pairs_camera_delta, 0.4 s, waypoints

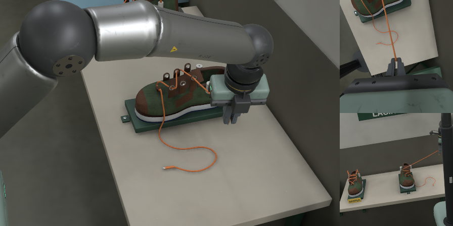R 130 9 1025, -7 58 82, 99 -3 10, 5. Camera 932, 5 -73 -68

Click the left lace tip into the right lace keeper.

position x=+4 y=-31 z=+60 rotation rx=+0.9 ry=+5.5 rz=+5.0 grip=-5
